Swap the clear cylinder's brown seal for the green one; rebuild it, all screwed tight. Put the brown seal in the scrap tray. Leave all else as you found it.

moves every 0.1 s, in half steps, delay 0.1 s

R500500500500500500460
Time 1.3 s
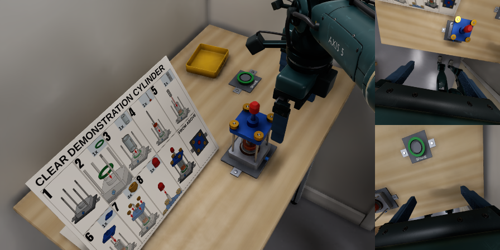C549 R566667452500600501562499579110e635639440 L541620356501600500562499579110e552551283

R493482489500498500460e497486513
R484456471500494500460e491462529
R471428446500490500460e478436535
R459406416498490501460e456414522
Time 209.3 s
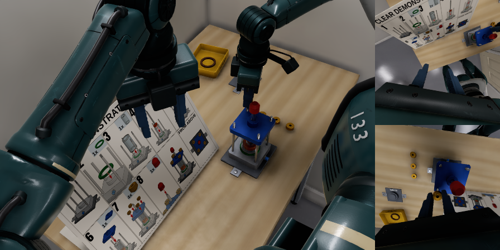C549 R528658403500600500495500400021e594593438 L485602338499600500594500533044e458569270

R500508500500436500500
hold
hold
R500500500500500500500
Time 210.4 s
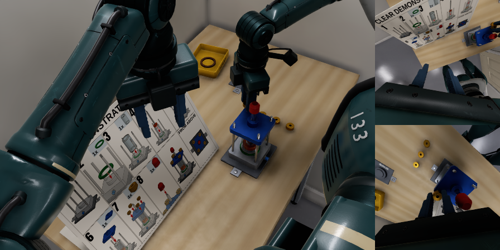C549 R528661403500600500523500403021e593594438 L485602338499600500594500533044e458569271

R500512500
R500512500
R498510501
R500500500
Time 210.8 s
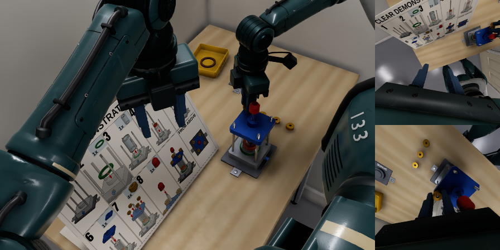C549 R528663403500600500523500403021e593595438 L485602338499600500594501533044e458569271

hold
hold
hold
hold
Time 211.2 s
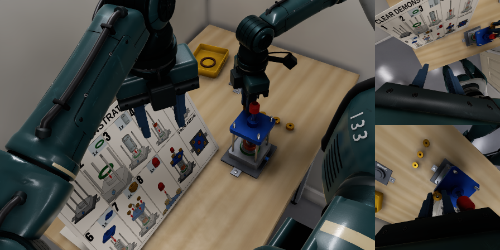C549 R528663403500600500523500403021e593595438 L485602338499600500594500533044e458569271

hold
R498500501501548502500
R498500501501596502500
R498500501501612502500
R498500501501614502500e498504499
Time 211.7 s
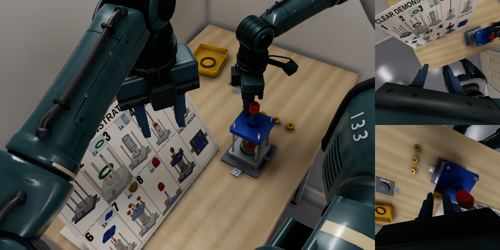C549 R528663403500600500477500403021e594597438 L485602338499600500594500533044e458569270

R498500501501614502500
R498500501501614502500
R499500502500614500500
R499500502498614501500e502504499
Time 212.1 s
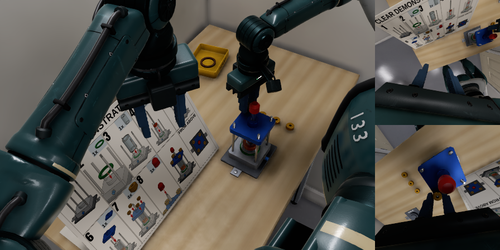C549 R528663402500600500416500446021e594598438 L485602338499600500594500533044e458569271

R501500502501614502500
R501500502501614502500
R501500502500616500500
R501500502500616500500e500504500
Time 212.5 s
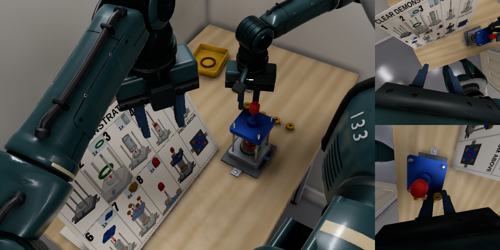C549 R528663402500600500404500529021e594600437 L485602338499600500594500533044e458568270

R501500502501614502500
R501500502501614502500
R501500502499614502500
R501500502499614502500e504506499
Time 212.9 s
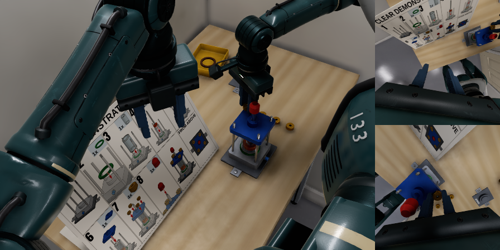C549 R528663402500600500462500592021e594602437 L485602338499600500594500533044e458569270

R501500502500614500500
R500500500500614500500
R500500500500614500500e502508499
R500500500498614501500
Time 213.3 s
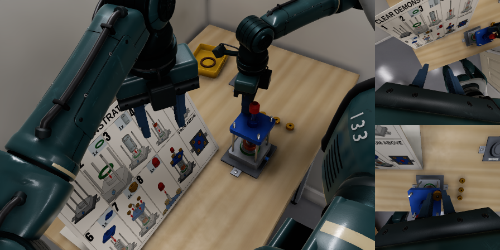C549 R528663403500600500546500589021e595604437 L485602338499600500594500533044e458569271

R500500500498614501500
R500500500498614501500e502506499
R500500500498614501500
R500500500499614502500
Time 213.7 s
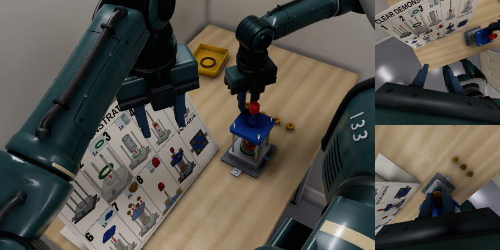C549 R528663403500600500599500511021e595606437 L485602338499600500594500533044e458569271

R500500500499614502500
R500500500499606502500e504506499
R500500500499566502500
R500500500501522502500
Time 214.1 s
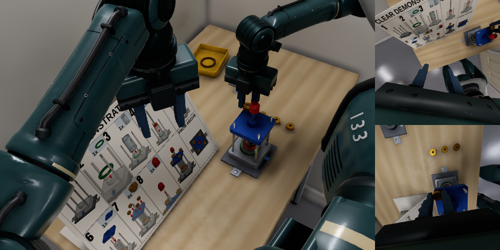C549 R528663403500600500581500441021e595608436 L485602338499600500594500533044e458569271

hold
hold
R500500500502496499514
R500500500502486499507
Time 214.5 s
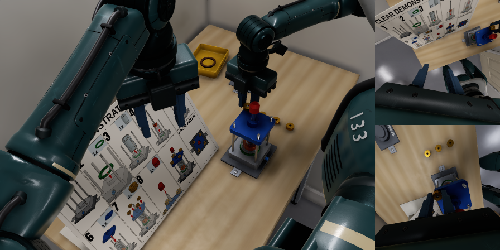C549 R528663403500600499574500433021e595608436 L485602338499600500594500533044e458569271

R500500500500450500500
R500500500500412500500
R500500500500394500500
R500500500500388500500e499486502
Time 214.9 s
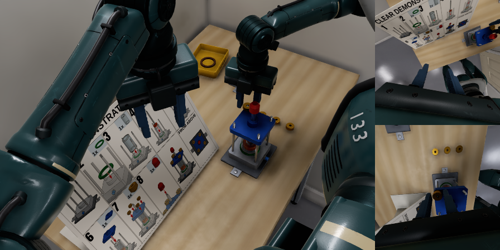C549 R528663403500600500594500465028e595607436 L485602338499600500594500533044e458569271

R500500500500384500500
R500500500500384500500
R500502500500386500500e501490502
R498500501500386500500
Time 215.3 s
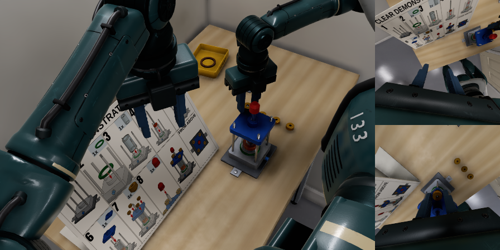C549 R528663402500600500587500549028e595605437 L485602338499600500594500533044e458569271

R500500500502384499500
R500500500502384499500
R500500500500386500500e496486501
R500500500500386500500
